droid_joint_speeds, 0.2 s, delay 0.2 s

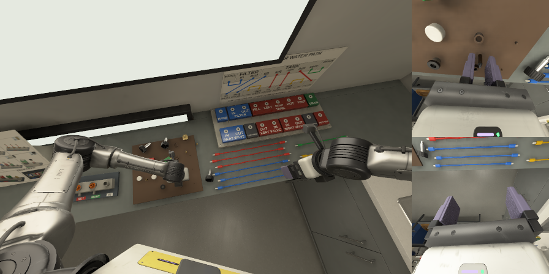R joints -47 138 19 135 84 -38 46, 370 -269 331, 7 5 -100, 52 -85 -1, 94. L joints 46 40 -105 114 38 -70 109, 278 154 46, 0 0 -100, 34 -94 0, 23. Torso joints 614. Base. Head 12 69. Camera 215 12 837, 36 8 -93, 21 -98 0

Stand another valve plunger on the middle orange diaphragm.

[0.00, 0.00, 0.00, 0.00, 0.00, 0.00, 0.00, 0.00, 0.00, 0.00, 0.00, 0.00, 0.00, 0.00, 0.00, 0.75, 0.000, 0.000, 0.000, 0.00, 0.00, 0.00]
